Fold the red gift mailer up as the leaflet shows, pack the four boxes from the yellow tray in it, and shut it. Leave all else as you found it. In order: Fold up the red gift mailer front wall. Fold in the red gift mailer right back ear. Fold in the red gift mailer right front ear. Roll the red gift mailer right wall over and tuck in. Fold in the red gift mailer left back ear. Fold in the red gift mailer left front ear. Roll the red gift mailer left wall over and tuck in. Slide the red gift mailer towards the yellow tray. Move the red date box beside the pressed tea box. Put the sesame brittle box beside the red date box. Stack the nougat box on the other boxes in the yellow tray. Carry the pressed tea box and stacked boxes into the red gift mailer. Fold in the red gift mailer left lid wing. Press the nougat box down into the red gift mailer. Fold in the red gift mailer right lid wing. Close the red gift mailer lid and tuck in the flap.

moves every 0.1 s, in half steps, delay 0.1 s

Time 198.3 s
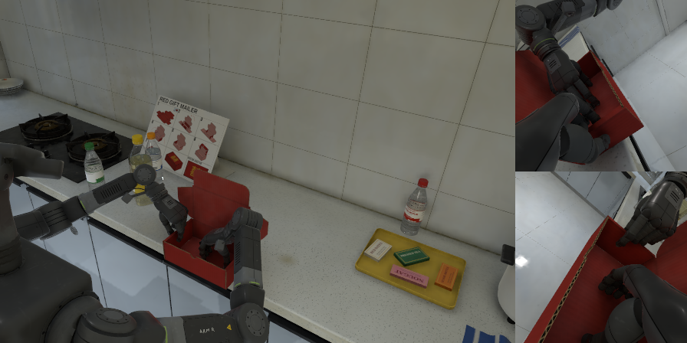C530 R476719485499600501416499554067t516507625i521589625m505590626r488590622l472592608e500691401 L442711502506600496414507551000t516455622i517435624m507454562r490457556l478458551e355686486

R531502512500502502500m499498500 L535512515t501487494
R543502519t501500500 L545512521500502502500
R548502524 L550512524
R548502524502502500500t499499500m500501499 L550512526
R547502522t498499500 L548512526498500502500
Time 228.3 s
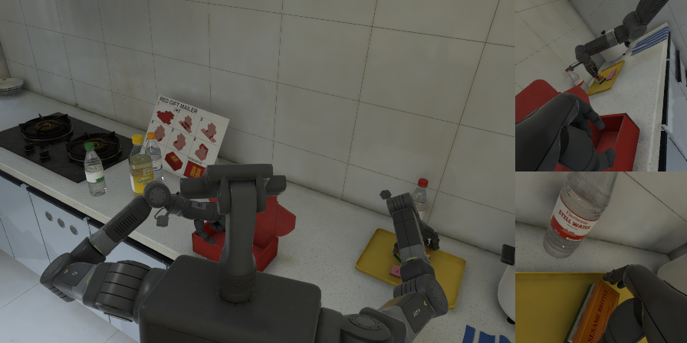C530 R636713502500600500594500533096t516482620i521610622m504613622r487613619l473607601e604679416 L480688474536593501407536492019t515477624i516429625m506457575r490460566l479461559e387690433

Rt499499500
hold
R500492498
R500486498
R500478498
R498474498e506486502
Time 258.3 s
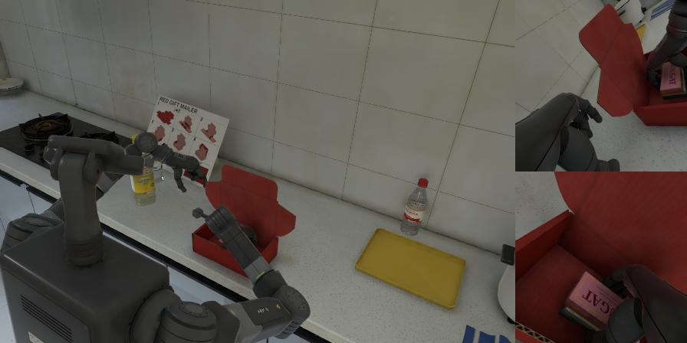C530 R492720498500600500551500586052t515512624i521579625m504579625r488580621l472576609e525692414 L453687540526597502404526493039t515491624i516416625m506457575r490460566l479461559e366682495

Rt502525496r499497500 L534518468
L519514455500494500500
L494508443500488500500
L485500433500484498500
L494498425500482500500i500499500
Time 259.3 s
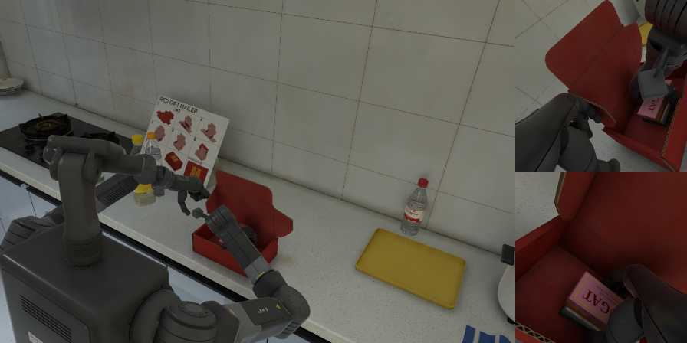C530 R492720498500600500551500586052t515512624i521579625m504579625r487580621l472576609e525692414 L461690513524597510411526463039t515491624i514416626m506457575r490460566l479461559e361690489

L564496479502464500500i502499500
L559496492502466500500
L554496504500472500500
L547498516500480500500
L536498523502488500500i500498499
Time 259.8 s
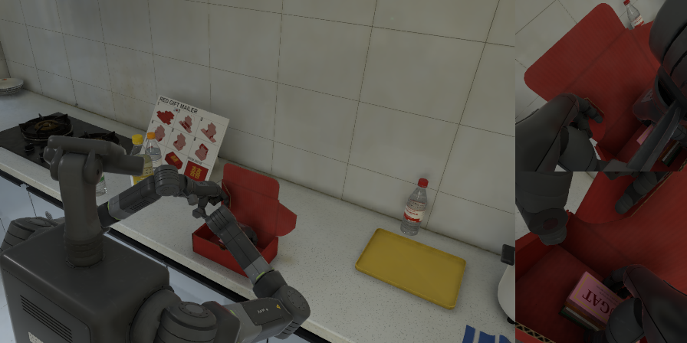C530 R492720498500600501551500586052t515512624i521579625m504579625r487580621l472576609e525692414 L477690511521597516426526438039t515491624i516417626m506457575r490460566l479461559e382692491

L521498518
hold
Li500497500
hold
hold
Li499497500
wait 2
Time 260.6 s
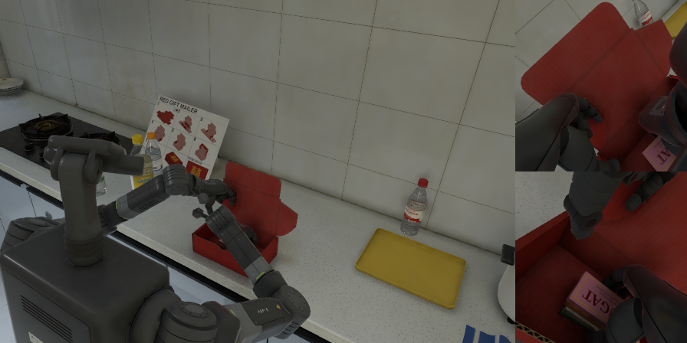C530 R492720498500600501551500586052t515512624i521579625m504579625r487580621l472576609e525692414 L479690514520596517427527437039t515491624i515415625m506457575r490460566l479461559e385692491

hold
hold
hold
hold
hold
Li499498500
hold
hold
Li500499500
hold
hold
Rt503525496m500493498r501497500
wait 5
L498498496
L481498485500504500500
L462498473500510500500
L448500476500516502500
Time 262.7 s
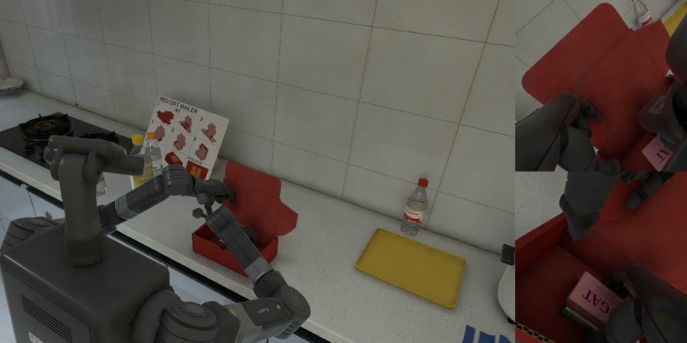C530 R492720498500600501551500586052t515512624i522579625m504579625r487580622l472576609e525692414 L478690512520596517426527438039t515491624i515415625m506457575r490460566l479461559e384692491

L445500488498522502500
L450498500498524500500i500500499
L459498507500522500500i500501500
L469498512500516500500
L475498512500514500500
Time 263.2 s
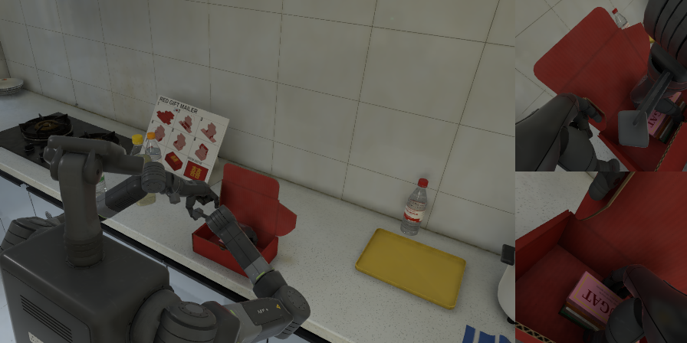C530 R492720498500600500551500586052t515512624i521579625m504579625r487580622l472576609e525692414 L464690510523597513416526453039t515491624i515415625m506457575r490460566l479461559e366692490

L479498512500510500500
L481498513500508500500
L481498517500510500500
L481498519500512500500
L487498513500508500500
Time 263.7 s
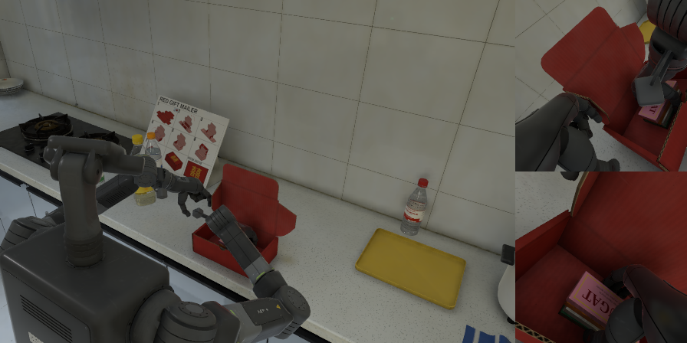C530 R492720498500600500551500586052t515512624i521579625m504579625r487580622l472576609e525692414 L459690514524597511412526461039t515491624i515416625m506457575r490460566l479461559e361690489

L496498506
hold
hold
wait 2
L500498496
L500500496
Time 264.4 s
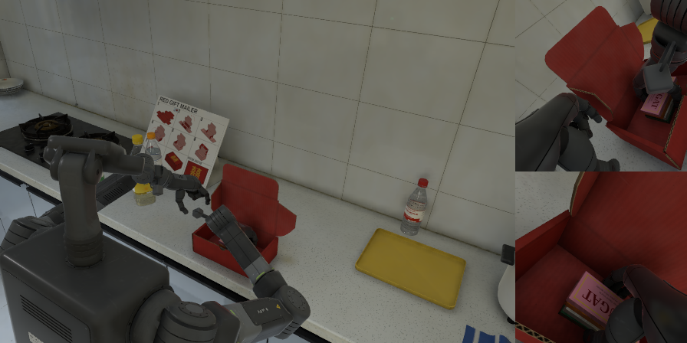C530 R492720498500600500551500586052t515512624i521579625m504579625r487580622l472576609e525692414 L458690516524597510411526464039t515491624i515416625m506457575r490460566l479461559e359690489

hold
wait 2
R500506496t501513499i499494499m500496499r500498500 Lt500506500i500494500
R500504496t500501500i500499500m500499500r500499500 Lt500511500i500489500
R500500496t500499500i500501500m500501500r500501500l500501500 Lt500516500i500485500
R500498496t500499500i500502500m500502500r500502500l500502500 Lt500515500i501486499
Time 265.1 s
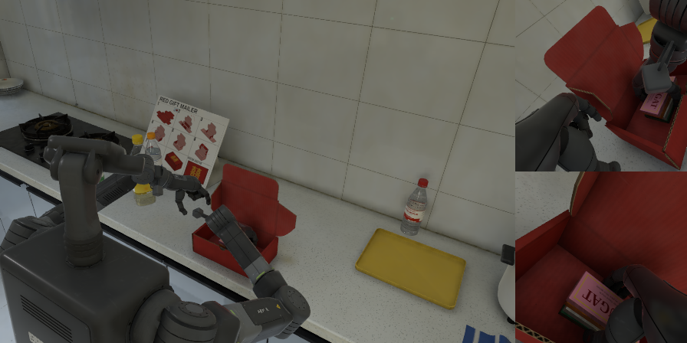C530 R492720498500600500551500586054t515511624i521579625m504580625r487580622l472576609e525692414 L458690516524597510411526464047t515496624i515410626m506457575r490460566l479461559e359690489

R500496496t500499500i500503500m500503500r500503500l500503500
R500490496t500498500i500503500m500503500r500503500l500504500 L500496496i500497499
R500470498t500493500i500508500m500508500r500509500l500513499 L503494488502496496500
R500452498t500493500i500509500m500508500r500509500l500514498 L505492480505492492500
R500444498 L506492478505492490500
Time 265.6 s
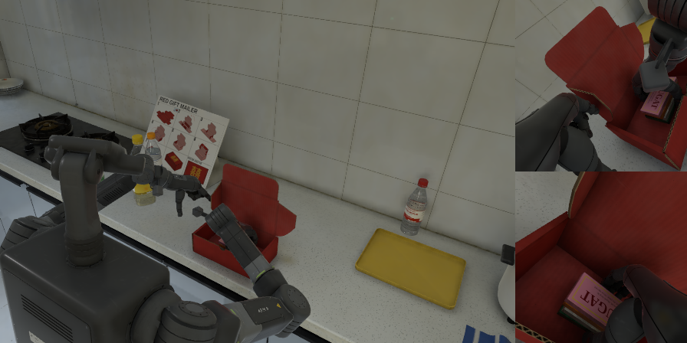C530 R492716498500600500551500586066t515505624i521587625m504587625r487587622l472588609e525690416 L458690515526596511412528462068t515510623i515397625m506457575r490460566l479461559e358691488

R502442496 L506492476505492488500
R507434492502496500500l501500500 L506492476505490488500
R513428483502490500500e524464500 L508490477507490490500i501497499
R528430468502478498500 L508490477507490490500
R543440455504468498500t500501500l499500500 L508492477505492490500
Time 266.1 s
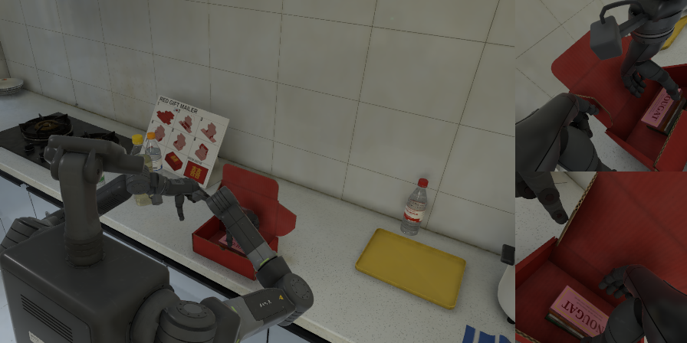C530 R493701496500600501548499587074t515502624i521591625m504591625r487591622l473593608e528684417 L459688510533593518418537457068t515510623i515398625m506457575r490460566l479461559e358694486

R548456447506464498500l499501500 L506492476505492490500
R548468447506464498500 L506490478507490488500i500496499
R548478447504464498500 L506492478507490488500
R550482450504466500500 L512492477507492490500
R556480454506474500500 L540494473507492488500e544524495
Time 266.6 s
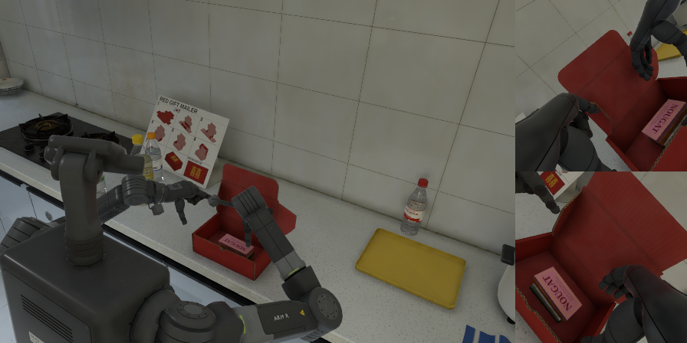C530 R505690484501600506519494598073t515502624i521591625m504591625r487591622l472594608e542681402 L461686505540588526426548452069t515510623i515395624m506457575r490460566l479461559e358699483

R563478457506482500500 L570496473509490487500i500501500
R569478461506484500500 L586498474511492487500
R571476463506484500500 L586500476513494485500
R571478463508482501500 L581506484516494479500
R569480467508480501500 L573512493518496477500
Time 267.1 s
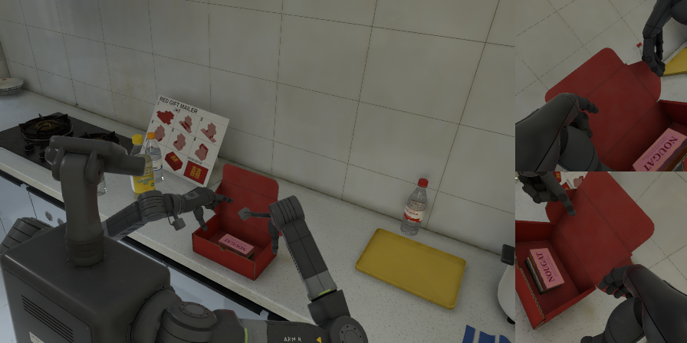C530 R524684473499599512498488599073t515502624i521591625m504591625r487591622l472594608e552678378 L481685499549579537437562453069t515510623i515395624m506457575r490460566l479461559e380710477

R566484473508478501500 L550524508518498475500
R561488483510476501500 L527534520516500477500
R548494498510474501500 L510542523513502483500
R535500515508474501500 L505540518509504489500
R529510538508476501500 L503534512
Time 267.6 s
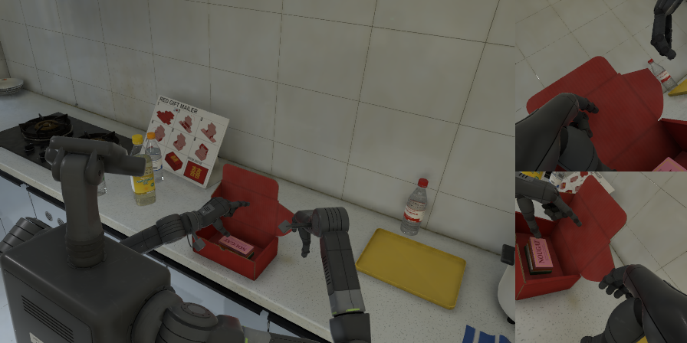C530 R540681469495598520477479595073t515502624i521591625m504591625r487591622l472594608e553678370 L492693503562563547450578462069t515510623i515395624m506457575r490460566l479461559e379718467

R526518558506478502500 L501524508
R519522570506480502500 L502518504e496502494
R513520569504484500500 L500516504e496502496
R505514544502490498500 L498514502i500501501e498502496
hold
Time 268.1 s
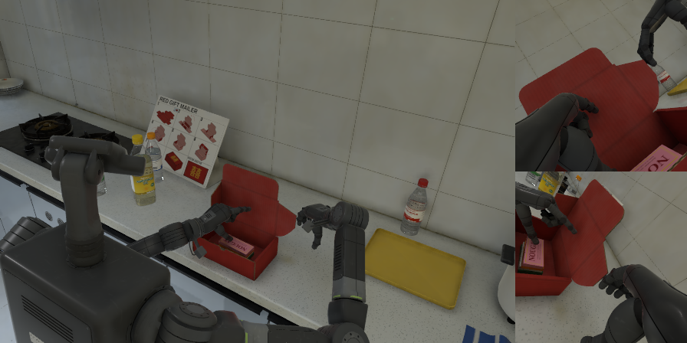C530 R546687484489597523461474588073t515502624i521591625m504591625r487591622l472594608e549679385 L493698504563562547451579463066t515507624i515395624m506457575r490460566l479461559e378719466

Lt499506499
Lt499507498
Lt499509497
Lt500510497
R498496502 Lt500511496
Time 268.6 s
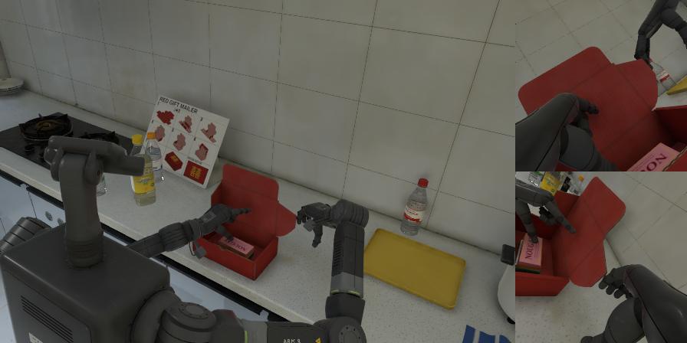C530 R546687485489597523460474588073t515502624i521591625m504591625r487591622l472594608e549680385 L493698504563562547450579463063t515505625i515396624m506457575r490460566l479461559e378719466

L498508502t500512496
Lt500513496
Lt500513496
Lt499513495
R496496500
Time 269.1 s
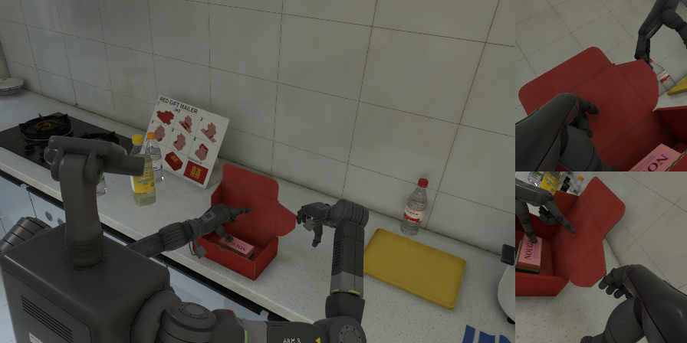C530 R546687485489597523460474588073t515502624i521591625m504591625r487591622l472594608e549679386 L493698504563562547451579463065t515507624i515396624m506457575r490460566l479461559e378719466

Lt500513495
Lt499512496
Rt500498501i499503501m500492499r500497500 Lt501512496
Rt500493500i497508500m500474489r500478495l502488503 Lt498511496
Rt500489499i495511499m502457466r502454474l505461497 Lt502512496
Rt500488498i495510498m502464459r502456456l507446473 L498508500t499512496
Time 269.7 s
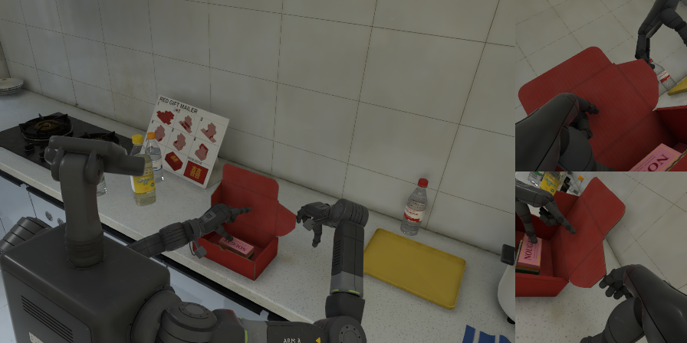C530 R546687485489597523460474588073t515500625i520595626m504579622r487584621l473591609e549679386 L493698505563562547451579463065t515507623i515396624m506457575r490460566l479461559e378719466

Rm502482468r504475456l505462454 Lt502512496
R498498500r502494472l503486460
Rm500498493r500499488l500501481
Rm500500495r500500495l500502494 Lt500510497
Rl500501497 Lt502510497
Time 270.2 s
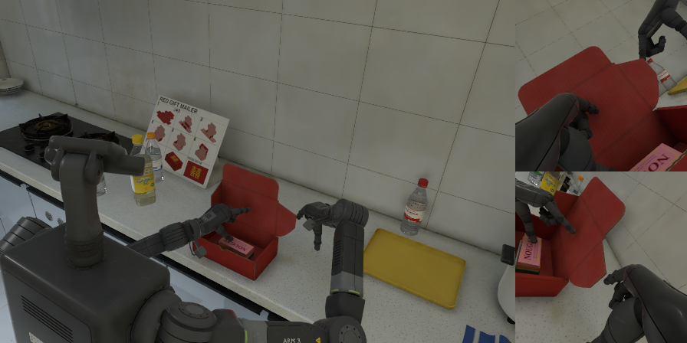C530 R546687485489597523460474588071t515488623i515605624m506543578r490540569l478538564e549679386 L493698505563562547451579463065t516507623i515396624m506457575r490460566l479461559e378719466

Rl500501497
Rm500500499 Lt500509497
Rl501500499 Lt502508498
hold
Lt502507498
Lt502506498
Lt501505498
Lt502504499
Lt501503500
